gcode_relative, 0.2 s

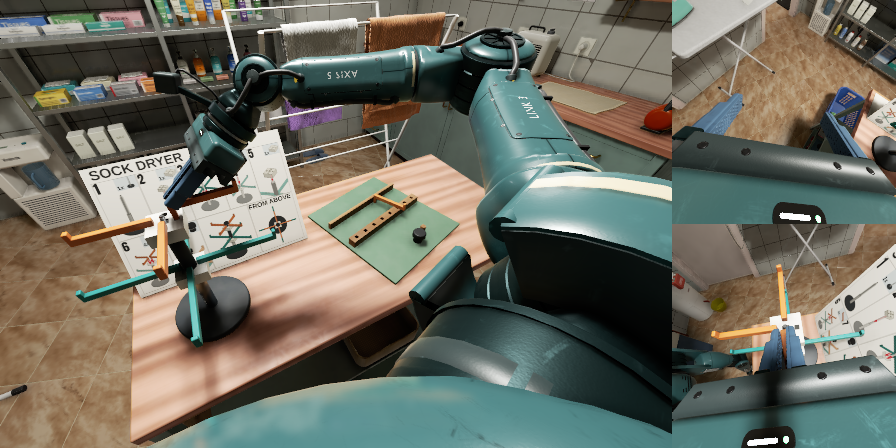R 491 -105 298, 20 74 -64, 97 -26 0, 8. L 375 444 327, 76 14 -63, 18 -98 0, 110. Base. Head -43 44. Camera 89 -57 552, 53 -50 -69, -69 -73 0

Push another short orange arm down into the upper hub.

T1 G91 G1 X0.0 Y0.3 Z-8.6 A0.0 B0.0 C-1.9 S0.1
